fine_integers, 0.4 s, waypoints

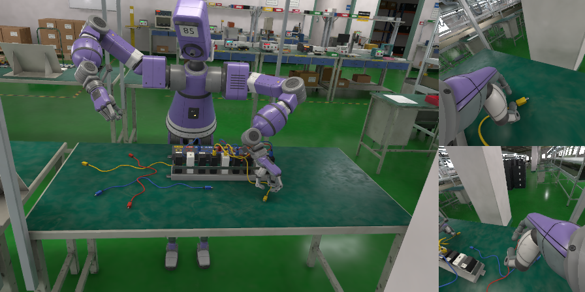R 406 -290 267, -4 63 -77, 100 3 -3, 9, tips 17 30 107, 18 64 108, 6 44 74, -10 40 66. L 542 272 29, 22 -11 -97, -47 -88 0, 11, tips 17 -29 106, 18 -65 108, 7 -44 74, -10 -40 66. Base. Camera 1596 -89 692, -90 14 -40, 12 99 7
40578,-29034,26739,-17917,-18316,-6069,897,1726,2989,10667,1804,6419,10799,641,4353,7422,-1004,4045,6592,54196,27203,2941,29684,-7458,3705,1076,1723,-2877,10613,1772,-6517,10770,653,-4389,7394,-996,-4039,6591,0,0,0

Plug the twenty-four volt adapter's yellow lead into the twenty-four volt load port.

40621,-29056,26708,-17916,-18310,-6065,889,1779,2972,10679,1804,6389,10766,639,4315,7350,-1006,4044,6583,55421,26668,-238,29801,-7176,3733,1026,1721,-2942,10635,1718,-6466,10850,652,-4389,7404,-997,-4045,6533,-16,14,-1
